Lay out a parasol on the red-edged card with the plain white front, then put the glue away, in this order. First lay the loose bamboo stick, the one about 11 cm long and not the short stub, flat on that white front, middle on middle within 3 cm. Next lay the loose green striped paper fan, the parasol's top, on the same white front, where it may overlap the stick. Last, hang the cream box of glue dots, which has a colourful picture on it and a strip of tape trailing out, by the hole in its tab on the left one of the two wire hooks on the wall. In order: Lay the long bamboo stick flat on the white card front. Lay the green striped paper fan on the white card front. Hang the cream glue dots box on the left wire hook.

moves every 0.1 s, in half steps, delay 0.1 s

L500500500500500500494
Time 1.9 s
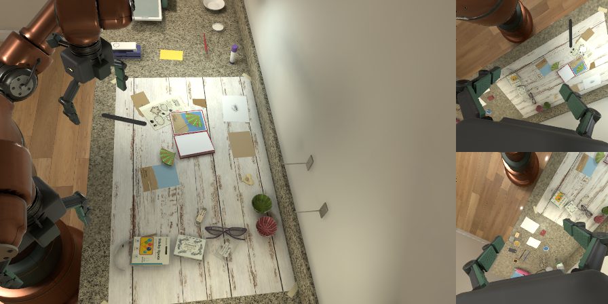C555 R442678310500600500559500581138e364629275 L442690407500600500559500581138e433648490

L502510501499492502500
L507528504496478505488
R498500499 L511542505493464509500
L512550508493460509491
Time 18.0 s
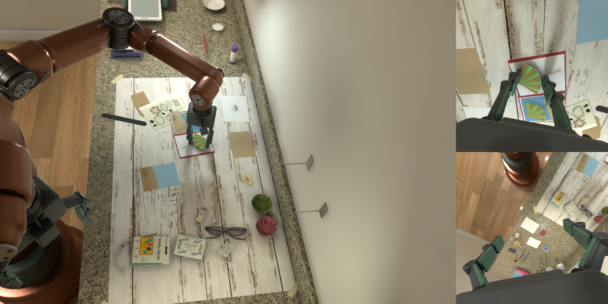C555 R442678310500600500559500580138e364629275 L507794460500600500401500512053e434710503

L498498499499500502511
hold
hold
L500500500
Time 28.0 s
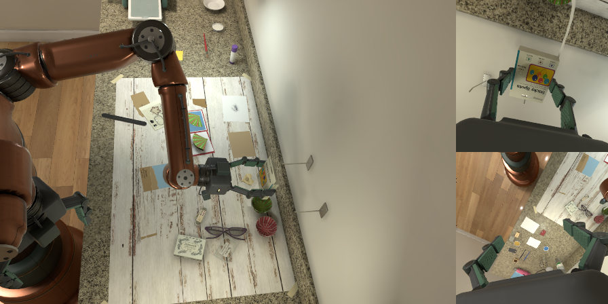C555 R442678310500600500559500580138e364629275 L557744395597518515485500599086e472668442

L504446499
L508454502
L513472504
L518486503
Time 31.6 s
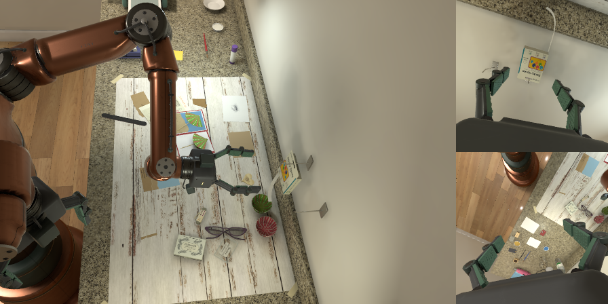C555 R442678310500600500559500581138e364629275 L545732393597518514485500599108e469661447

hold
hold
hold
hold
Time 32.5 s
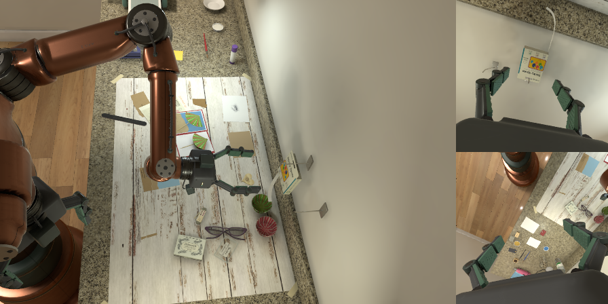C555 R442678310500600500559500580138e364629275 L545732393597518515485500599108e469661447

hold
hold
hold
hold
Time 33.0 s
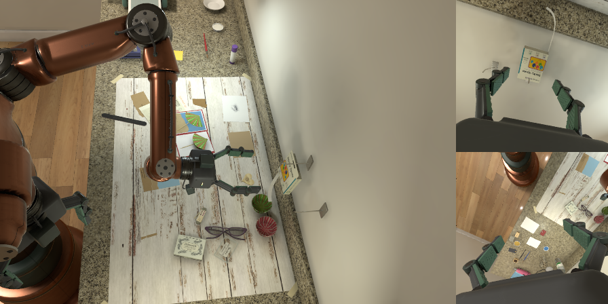C555 R442678310500600500559500580138e364629275 L545732393597518515485500599108e469661447

done
